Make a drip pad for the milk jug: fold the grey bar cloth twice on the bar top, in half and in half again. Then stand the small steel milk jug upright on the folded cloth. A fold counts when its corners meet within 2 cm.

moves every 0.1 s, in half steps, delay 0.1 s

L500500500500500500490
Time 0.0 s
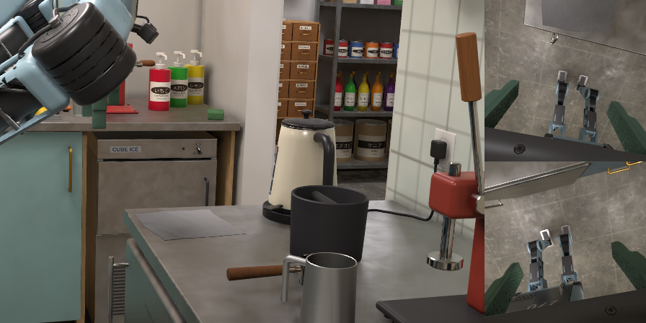C512 R441557570499600500531500405110e452523497 L434558655501600500531499405110e386523712

L515516513500504500500
L540540532500510500483
L556556548498514499500
L559560551498516499490
L557560551500516500500
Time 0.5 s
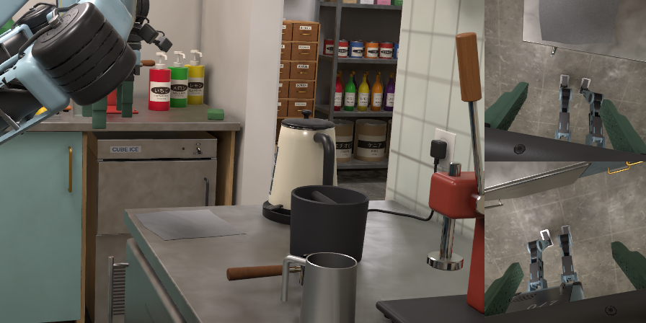C512 R441557570499600500531500405110e452523497 L443567662501600499523499403082e388528714

L556558548500516500490e515532505
L557558549498516499500e516530503
L557560549498516499490e518534502
L559560549500516500500e522536499
L557560549500516500490e523532495
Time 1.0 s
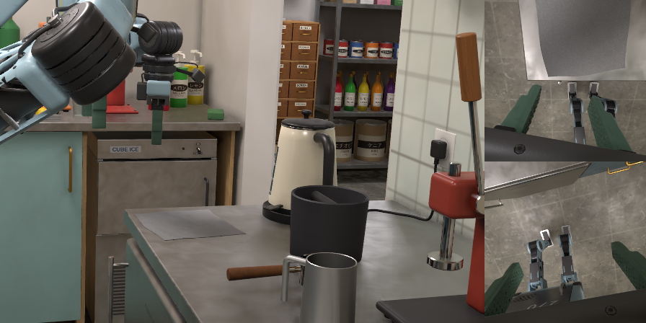C512 R441557570499600500531500405110e452523497 L459583676500600498508498400059e392538716

L557558549498516499500
L557560549498516499489
L557558549501516498500
L557558549501516498490
L557556549499516497500
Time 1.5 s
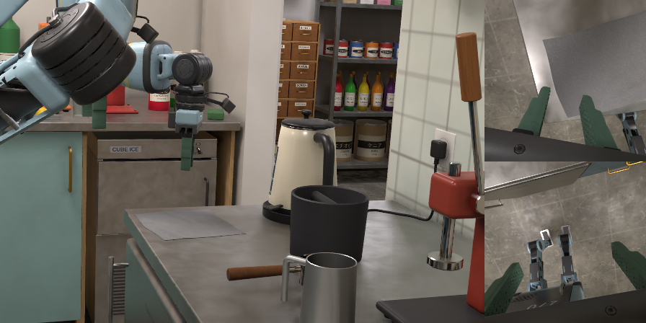C512 R441557570499600500531500405110e452523497 L476601690499600497492497400028e402550712

L560556548498516499500
L543542536500512500500
L520520515
hold
hold
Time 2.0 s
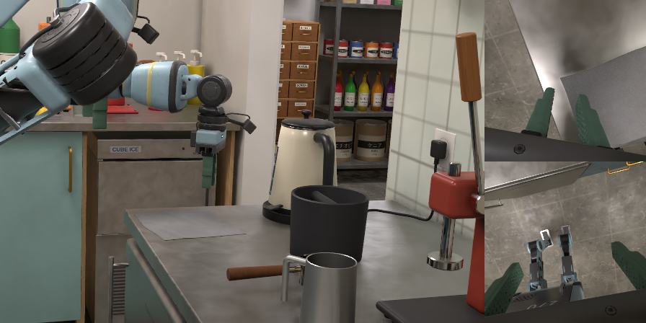C512 R441557570499600500531500405110e452523497 L485610698499600496483496401028e409556706

hold
hold
L504528501e501506498
L507554504e504516495
L505558504e506526496
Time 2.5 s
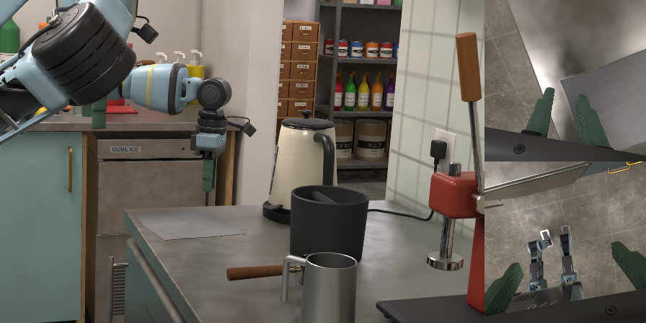C512 R441557570499600500531500405110e452523497 L486614698499600497483496401028e409556706

L504544499
L501534498
L500526500
L500514500
L500504500
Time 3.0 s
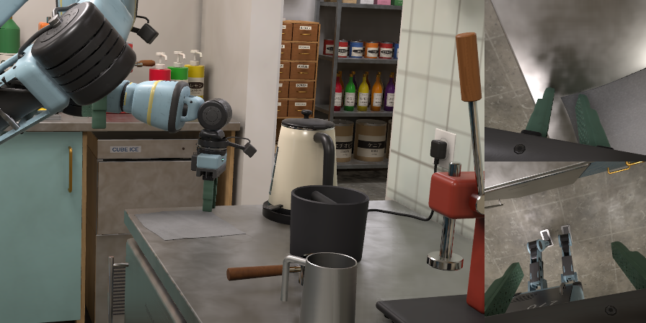C512 R441557570499600500531500405110e452523497 L486624698499600496483496401028e410562705

hold
hold
L500508500
L500512500
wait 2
L499510497500500500493
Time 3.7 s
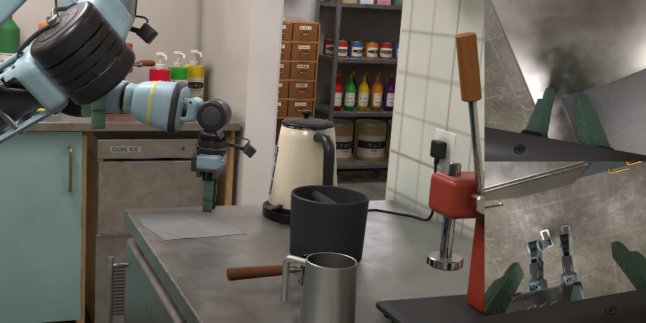C512 R441557570499600500531500405110e452523497 L486624698500600497483497401028e410562705

L498508493500500500486
L499506491
L499506496499500502493
L498506493
L498508493502500501495
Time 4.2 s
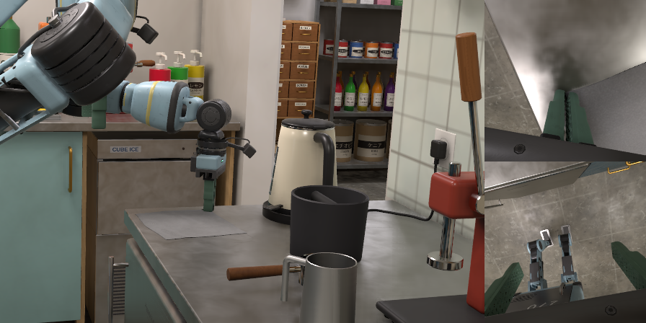C512 R441557570499600500531500405110e452523497 L486624697500600496484496401005e410562706

L497508491
L497508491
hold
L499506496
hold
L499502496
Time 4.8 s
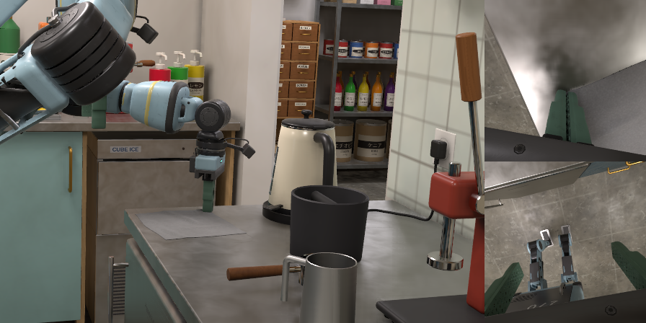C512 R441557570499600500531500405110e452523497 L486624695500600497484497401002e410562706

L498480487498494499500
L496454475499484497500
L494438468500472494500e485460512
L495440465498462493500
L498444461496458492500
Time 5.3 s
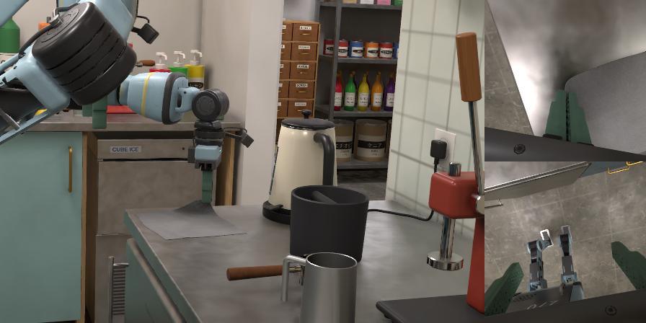C512 R441557570499600500531500405110e452523497 L485616690502600497495497400002e408557707

L500448456499458491500
L504454451499460491500
L508460446496458492500
L515472444496456492500e515478482
L522486440499454491500e520480473
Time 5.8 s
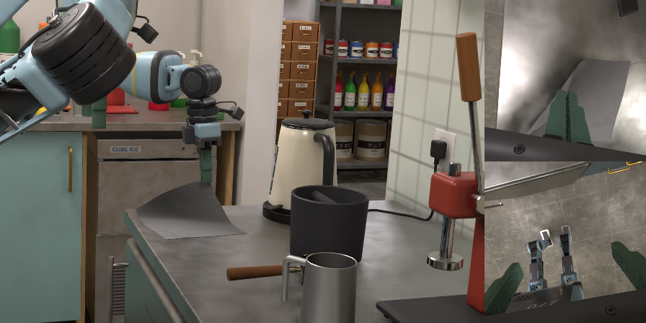C512 R441557570499600500531500405110e452523497 L485602678512599497533493406002e407550707

L530506443499456491500e525492468
L534524448499456491500e530504466
L538534456497458491500e531510464
L536538463499462491500
L522526478500476494500
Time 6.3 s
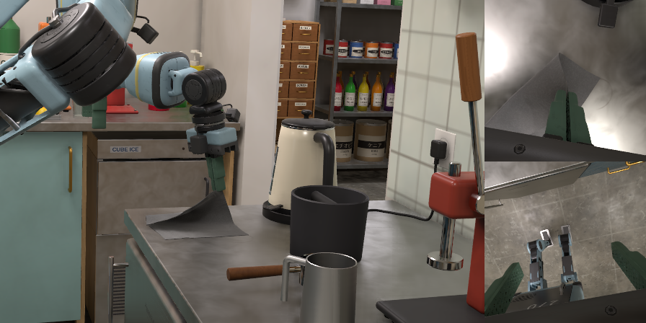C512 R441557570499600500531500405110e452523497 L494606662521598502570487430002e415549696

hold
hold
hold
hold
L503504497500498500500
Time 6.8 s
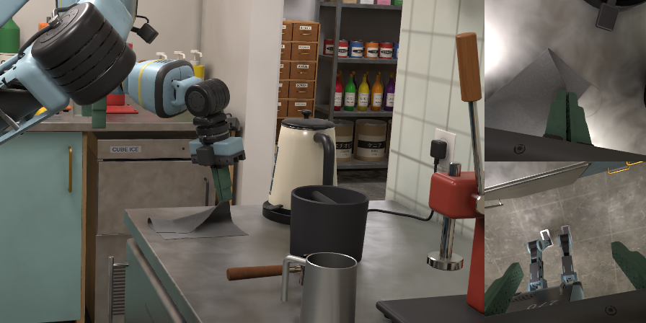C512 R441557570499600500531500405110e452523497 L496608660522597504574485435002e416549696

L521518488501492498500
L537536477501486496500
L542544474501484496500
L537544479501486496500
L528540486
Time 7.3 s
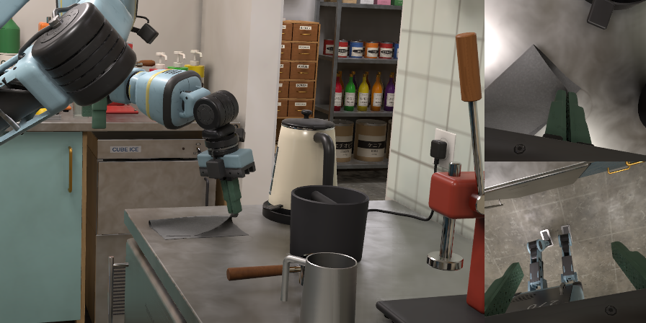C512 R441557570499600500531500405110e452523497 L503614656523597506579485441002e421554688

L522534492501498498511
L512520496
hold
hold
L500500500501500498505
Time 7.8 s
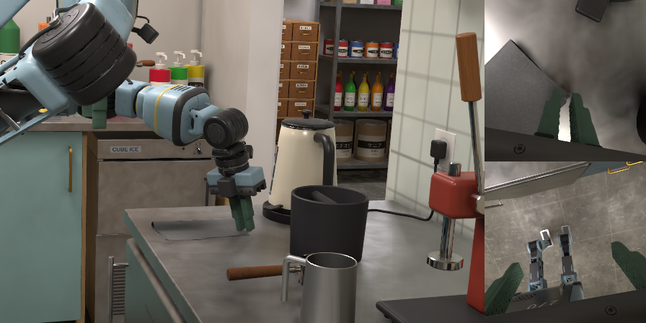C512 R441557570499600500531500405110e452523497 L507621654524597507581484444013e424559683

L508500496
L516502491
L522502484
L525498481
L524484485
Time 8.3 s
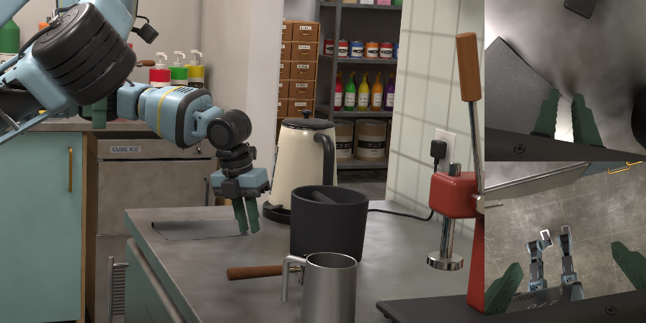C512 R441557570499600500531500405110e452523497 L510622652525597508581483444018e426560679

L520470490500504500500
L511462497500524500500
L503460503501546503503e492480510
L496464513503562503500e490482522
L493470515503572503500e490488524
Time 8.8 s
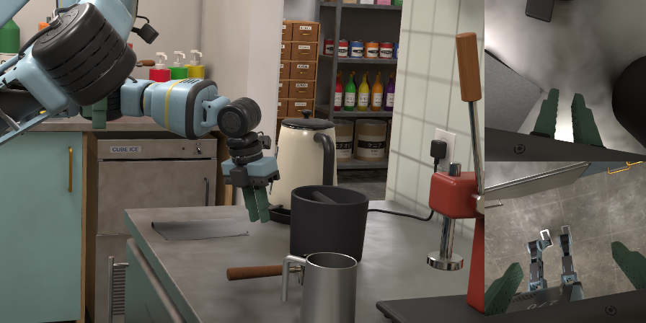C512 R441557570499600500531500405110e452524497 L514614650525597504570484430021e427558674

L490478518503574503500e492492523
L489480521506576502503
L486482523506576502500
L486484523503576503500
L485488527503574503500
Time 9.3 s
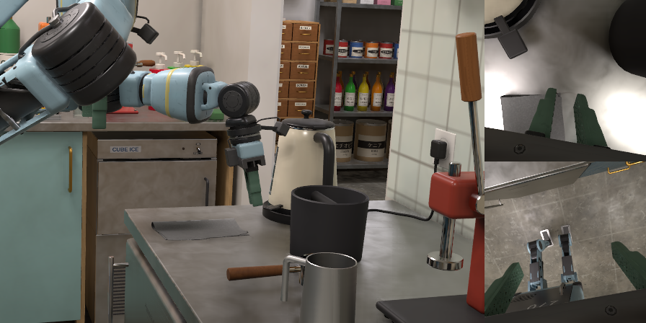C512 R441557570499600500531500405110e452523497 L511607656520597490502490401024e425556681

L484490528505574504503
L484492528505576504500
L485494527505576504500
L484494528505574504500
L483494530503574503500
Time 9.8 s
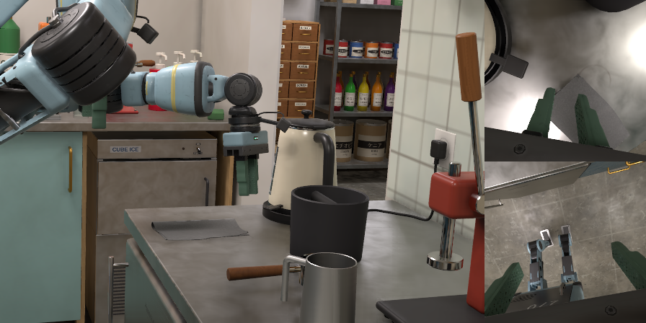C512 R441557570499600500531500405110e452523497 L507605663509598485443492418027e426557679

L483494530503576503500
L486494529504570501503
L492494518504544501500
L497498508502516501500
hold
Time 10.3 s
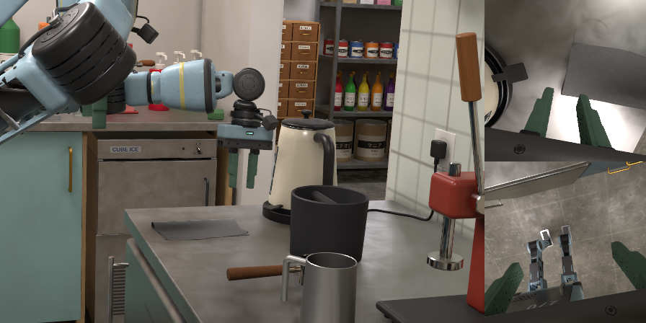C512 R441557570499600500531500405110e452523497 L503603670497599486407493465030e428556671

hold
hold
hold
L499528491500498500500
L498556482e490522535
L497570478500496500500
